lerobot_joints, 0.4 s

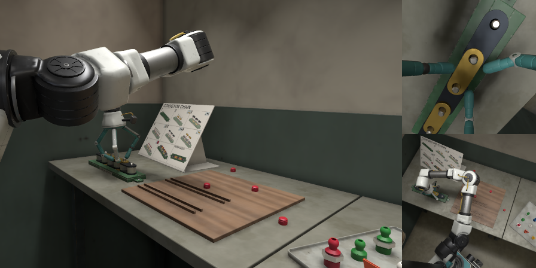R joints -42 122 41 103 -79 77 104, 512 -343 30, 1 -12 -99, -36 93 -12, 45, tips 0 -29 167, 25 15 167, -25 14 167. Torso joints 257. Base. Camera -530 -242 285, 92 -37 -13, -37 -93 2
{"j1.pos": -42.2, "j2.pos": 121.7, "j3.pos": 40.6, "j4.pos": 102.8, "j5.pos": -79.2, "j6.pos": 76.9, "j7.pos": 103.8, "grip.pos": 26, "thumb_x.pos": 0.0, "thumb_y.pos": -29.2, "thumb_z.pos": 166.9, "index_x.pos": 24.7, "index_y.pos": 14.5, "index_z.pos": 167.0, "middle_x.pos": -25.1, "middle_y.pos": 14.5, "middle_z.pos": 166.8, "t1.pos": 257.3, "forward.pos": 0.0, "left.pos": 0.0, "turn_left.pos": 0.0}

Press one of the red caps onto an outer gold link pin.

{"j1.pos": -36.1, "j2.pos": 115.5, "j3.pos": 40.0, "j4.pos": 106.0, "j5.pos": -79.9, "j6.pos": 82.2, "j7.pos": 101.7, "grip.pos": 26, "thumb_x.pos": 0.0, "thumb_y.pos": -29.2, "thumb_z.pos": 167.9, "index_x.pos": 24.3, "index_y.pos": 14.8, "index_z.pos": 166.6, "middle_x.pos": -25.5, "middle_y.pos": 14.5, "middle_z.pos": 166.8, "t1.pos": 257.1, "forward.pos": 0.1, "left.pos": -0.2, "turn_left.pos": 0.0}
